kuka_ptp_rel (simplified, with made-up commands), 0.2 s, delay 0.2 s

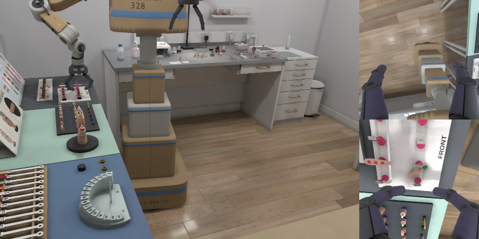R joints 40 64 -83 115 -64 -34 29, 196 -379 819, -5 -3 -100, -22 98 -2, 48, tips 0 -32 130, 0 32 130. L joints 125 11 -104 91 -84 33 -103, 386 135 1186, 0 0 -100, 0 -100 0, 126, tips 0 75 146, 0 -74 147. Torso joints 613. Base. Camera 1801 -176 1412, -88 19 -43, 18 98 5

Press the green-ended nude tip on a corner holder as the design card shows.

R: PTP_REL {A1 -1.56, A2 1.03, A3 -1.36, A4 1.30, A5 3.23, A6 -2.99, A7 -11.44}
R: GRIP(47.8)
L: PTP_REL {A1 0.01, A2 0.01, A3 0.03, A4 0.05, A5 0.00, A6 0.00, A7 0.04}
